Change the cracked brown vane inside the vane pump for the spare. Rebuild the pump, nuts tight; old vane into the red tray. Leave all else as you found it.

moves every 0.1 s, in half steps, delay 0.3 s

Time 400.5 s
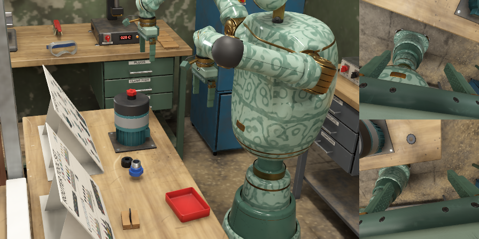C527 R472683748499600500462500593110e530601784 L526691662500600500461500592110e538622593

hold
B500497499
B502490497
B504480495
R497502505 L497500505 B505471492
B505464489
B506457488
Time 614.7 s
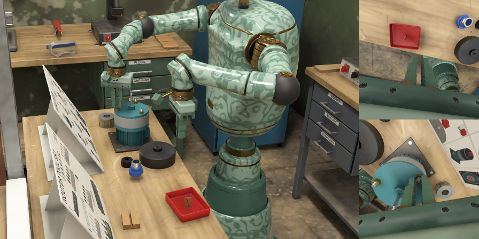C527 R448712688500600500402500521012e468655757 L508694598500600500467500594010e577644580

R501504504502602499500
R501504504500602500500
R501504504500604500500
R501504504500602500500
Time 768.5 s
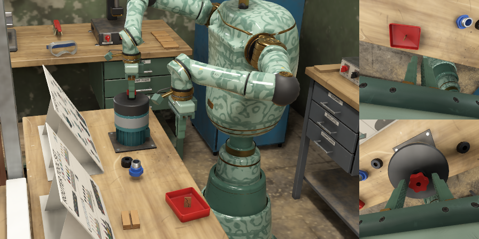C527 R461701692500600500480500598052e470624760 L507694598500600500467500594010e577644580

R501500502500402500500
R500502500500402500500
R502500499500402500500
R500500500500402500500
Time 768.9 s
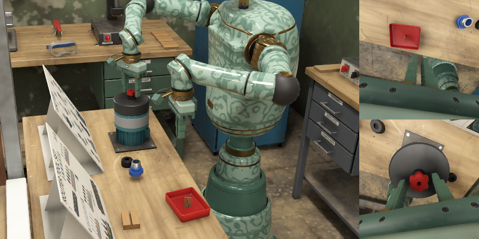C527 R461701692500600500418500558052e468632762 L507694598500600500467500594010e577644580

R501500502500402500500
R502500501500402500500
R502500499500402500500
R500500500500402500500
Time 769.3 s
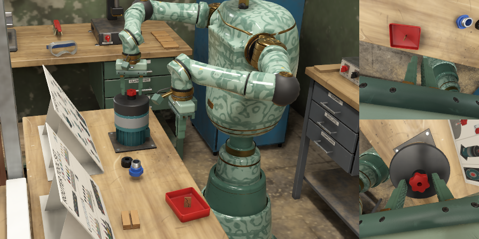C527 R461701692500600500401500485052e466639764 L507694598500600500467500594010e577644580

R500500500500402500500
R500500500500402500500
R502500501500400500500
R502500501500400500500
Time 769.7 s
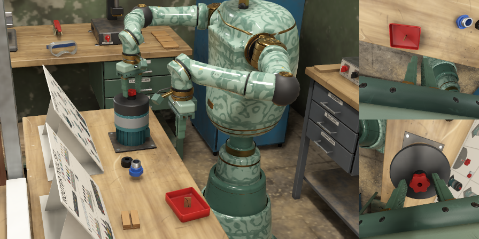C527 R461701692500600500438500421052e466646764 L507694598500600500467500594010e577644580

R500500500498402501500
R500500500498402501500
R501500502500408500500
R502500499500444500500
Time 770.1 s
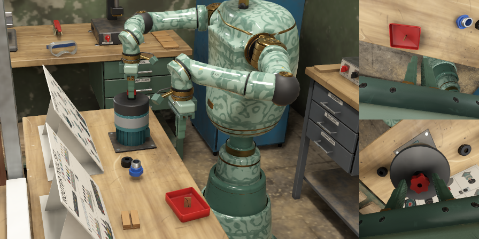C527 R461701692501600500510500400052e466653764 L507694598500600500467500594010e577644580

R502498499500480500500
hold
hold
R500500500500502500460
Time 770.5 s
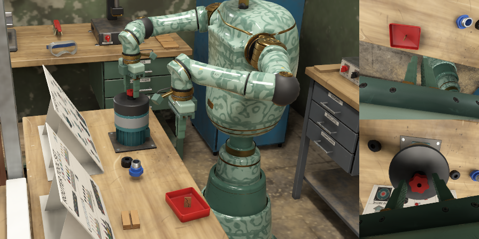C527 R461701692501600500560499420052e467658763 L507694598500600500467500594010e577644580

R500500500500502500460
R500500500500500500460
R502500499500500500490
R502500499500508500490
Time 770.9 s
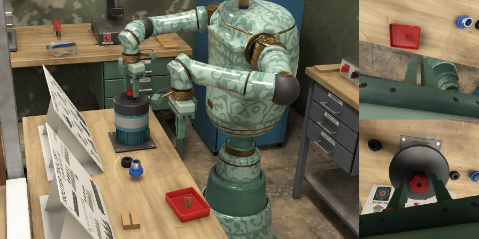C527 R461701692501600500560500420037e467658763 L507694598500600500467500594010e577644580

R502500499500544500490
R502500499500582500500
R502500501500598500500e497474503
R501500502500602500500
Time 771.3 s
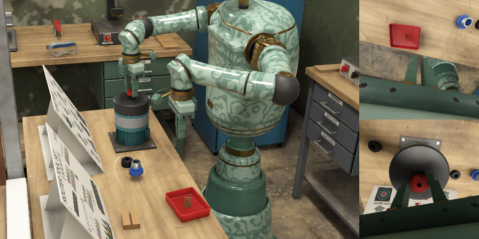C527 R461701692501600500554500416037e467658763 L507694598500600500467500594010e577644580

R501500502500604500500
R501500502502604499500
R501500502502602499500
R501500502502602499500
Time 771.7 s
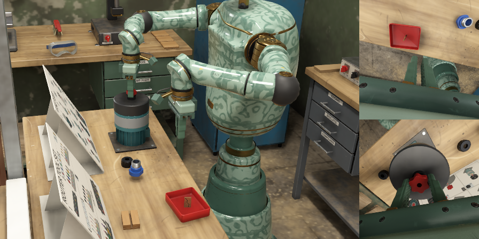C527 R461701692500600500482500402037e466652764 L507694598500600500467500594010e577643580

R501500502502602499500
R501500502502602499500
R501500502502604499500
R501500504502604499500
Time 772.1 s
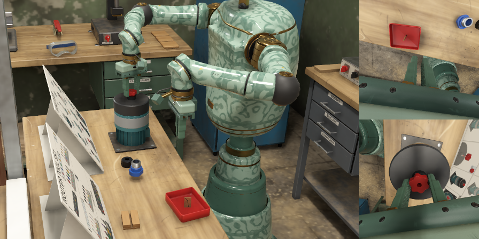C527 R461701692500600499418500443037e466645764 L507694598500600500467500594010e577643580

R501500504502604499500
R501498504502602499500
R501498504502602499500
R503498503502602499500
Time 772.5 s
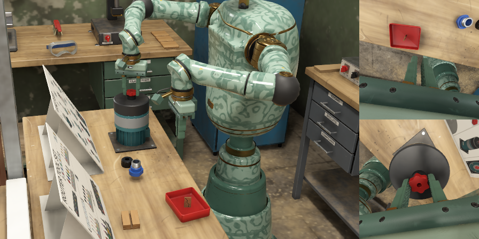C527 R461701692500600499402500519037e467637763 L507694598500600500467500594010e577643580

R503498503502604499500
R503498503502602499500
R502498501502602499500
R502498501502598499500
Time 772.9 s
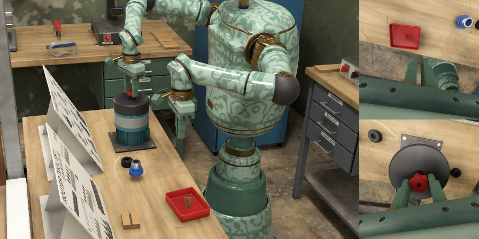C527 R461701692500600499444500583037e468629762 L507694598500600500467500594010e577643580

R502498501500560500500
R501498502501522502500
hold
hold
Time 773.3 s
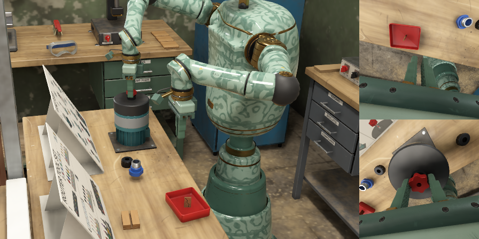C527 R461701692500600500512500599037e471622759 L507694598500600500467500594010e577643580

R499498502502526499500
R499498502502550499500
R501498502500538500500
R501498502
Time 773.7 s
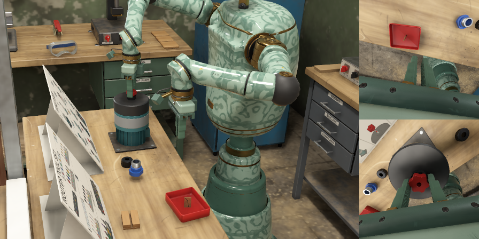C527 R461701692500600500519500598036e471621759 L507694598500600500467500594010e577643580

hold
hold
R501498502501504502516
hold
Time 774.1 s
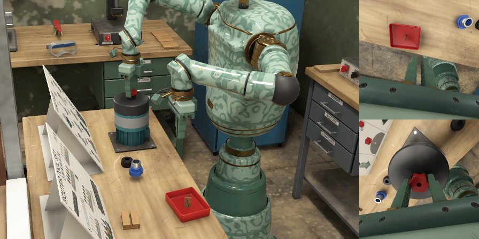C527 R461701692501600500538500592036e472619758 L507694598500600500467500594010e577643580

hold
hold
R500492500
R500480500
